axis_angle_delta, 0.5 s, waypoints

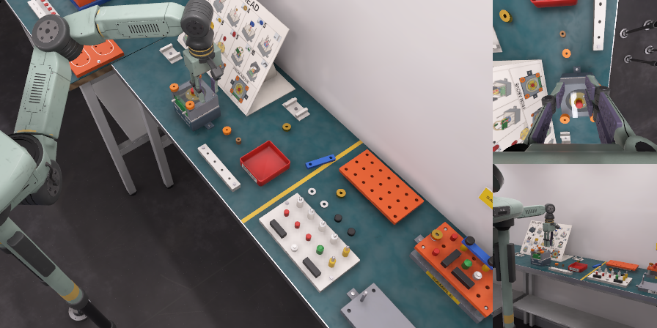R 711 -149 160, 0 0 -100, -93 37 0, 36. Base. Camera 48 -783 1144, 44 34 -83, 58 -82 -3

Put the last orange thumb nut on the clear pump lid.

position: 0.4 -4.7 -4.0; rotation: 0.00 0.00 1.00 55.0
base: 0.0 0.0 0.0
